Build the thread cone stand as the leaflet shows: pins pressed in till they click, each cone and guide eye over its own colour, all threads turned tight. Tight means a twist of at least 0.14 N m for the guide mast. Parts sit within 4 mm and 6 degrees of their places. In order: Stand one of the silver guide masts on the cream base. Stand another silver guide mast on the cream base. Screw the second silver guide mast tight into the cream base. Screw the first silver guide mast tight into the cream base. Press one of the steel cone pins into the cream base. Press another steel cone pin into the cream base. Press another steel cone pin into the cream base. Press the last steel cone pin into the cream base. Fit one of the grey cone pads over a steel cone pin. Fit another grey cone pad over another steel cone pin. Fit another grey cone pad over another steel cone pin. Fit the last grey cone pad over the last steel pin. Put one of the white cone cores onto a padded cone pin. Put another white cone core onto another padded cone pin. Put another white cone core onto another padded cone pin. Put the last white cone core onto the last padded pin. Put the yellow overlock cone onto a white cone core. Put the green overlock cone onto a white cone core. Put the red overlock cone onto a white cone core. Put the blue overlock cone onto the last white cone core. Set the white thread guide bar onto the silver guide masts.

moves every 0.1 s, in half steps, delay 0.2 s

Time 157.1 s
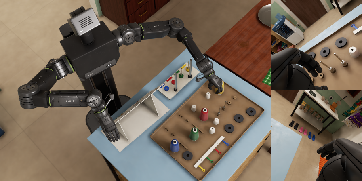C558 R436835406500600500550500413081t513490603i518589604m503590605r489590602l476588586e347784430 L577901495497600501411497545026t513480604i520442605m505441606r491466556l482467550e519847570

hold
hold
hold
L516502480500496500500
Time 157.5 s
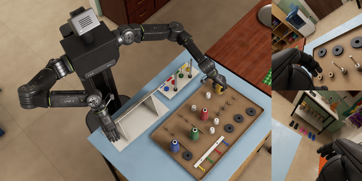C558 R436835406500600500550500413081t513490603i518589604m503590605r489590602l476588586e347784430 L580900496499600501407499536026t513480604i520442605m505441606r491466556l482467550e519848569

L536508460500492500500
L554526441498488499500
L556542435499488497500
L540552449499490497500
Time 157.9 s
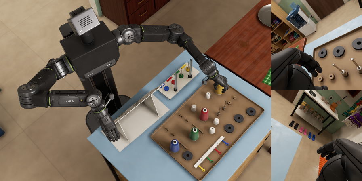C558 R436835406500600500550500413081t513490603i518589604m503590605r489590602l476588586e347784430 L584901492499600501406499534026t513480604i520442605m505441606r491466556l482467550e519854559

L522552470499492496500
L506536489
hold
hold
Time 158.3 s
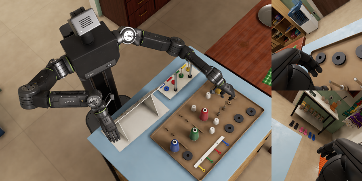C558 R436835406500600500550500413081t513490603i518589604m503590605r489590602l476588586e347784430 L591910483499600500404499528026t513480604i520442605m505441606r491466556l482467550e518859546

hold
L498498499
L498500499
L498516499
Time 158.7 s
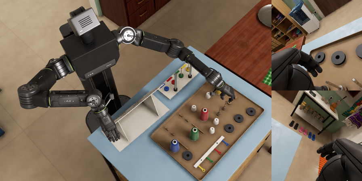C558 R436835406500600500550500413081t513490603i518589604m503590605r489590602l476588586e347784430 L592912483500600500404500527026t513480604i520442605m505441606r491466556l482467550e518859546

L498536499500498500500
L498562499
L498580499
L496588499500500500500
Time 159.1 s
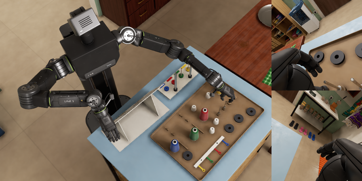C558 R436835406500600500550500413081t513490603i518589604m503590605r489590602l476588586e347784430 L592916483500600500404500527026t513480604i520442605m505441606r491466556l482467550e517861543

L496582501
L496568501
L496550501
L495528502
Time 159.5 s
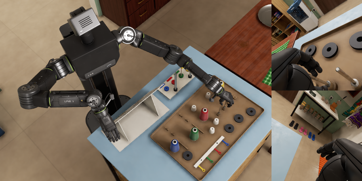C558 R436835406500600500550500413081t513490603i518589604m503590605r489590602l476588586e347784430 L592931483499600500404499527026t513480604i520442605m505441606r491466556l482467550e514865535

hold
hold
R497498501
hold
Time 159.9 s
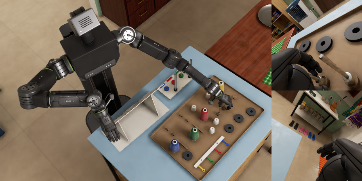C558 R436835406500600500550500413081t513490603i518589604m503590605r489590602l476588586e347784430 L592936483500600500404500527026t513480604i520442605m505441606r491466556l482467550e513865532

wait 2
Lt500496500i500505500m500506499
hold
Li500505500m500506500
Lt500497500i500505500m500505500
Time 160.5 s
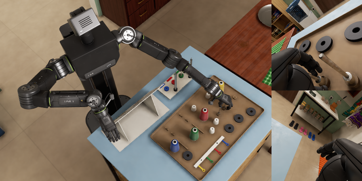C558 R436835406500600500550500413081t513490603i518589604m503590605r489590602l476588586e347784430 L592936483500600500404500527022t513479604i520444605m505444605r491466556l482467550e513865532

Lt500497500i500505500m500504500
Li500505500m500505500
Lt500497500i500505500m500505500
Lt500497500i500505500m500501500
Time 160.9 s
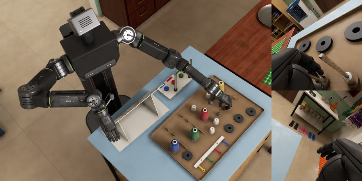C558 R436835406500600500550500413081t513490603i518589604m503590605r489590602l476588586e347784430 L592936483500600500404500527012t513475604i520450605m505450605r491466556l482467550e513865532

Lt500498501i500506500m500499500
Lt500498500i500502499m500503499
L497498501t500493498i499504498m500507498r500500498l500500499
Lt501490496i498504497m499508497l501500498
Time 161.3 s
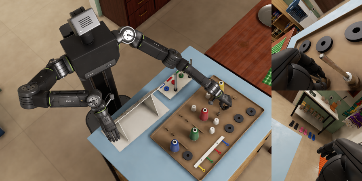C558 R436835406500600500550500413081t513490603i518589604m503590605r489590602l476588586e347784430 L592936483500600500404500527009t513474605i520454606m505450606r491466556l482467550e513865532

L497484501r500500497
L495456502t501488496i499505498m499508497l501499498
L490426509t500489497m500507497r500500498l501500498
L475402521498502499500t500488497r500500498
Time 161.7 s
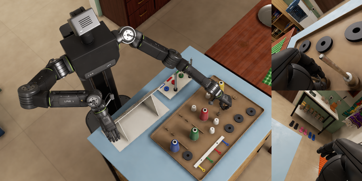C558 R436835406500600500550500413081t513490603i518589604m503590605r489590602l476588586e347784430 L592936483500600500404500527007t513473604i519455605m505453606r492466554l482467548e513865532

L454400539500504500500t500486496i499506499m500508497r500500498l500500498e521474623
L429418559t500485495i499506498m500508496r500500498l500500498e517462640
L409446573499504502500t500484495i498506498m499509496r500500498
L398468582501506503500r500500498l500500498
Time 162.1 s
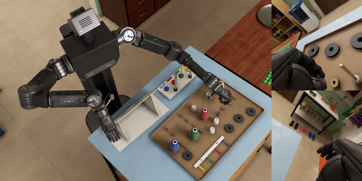C558 R436835406500600500550500413081t513490603i518589604m503590605r489590602l476588586e347785430 L588920487501600500404501527006t514473604i520456605m505453606r492466551l483467546e516862554

L393478584r500499498
L392484586501506503500l500499499
L392486586
L390488581501506504500e524292509
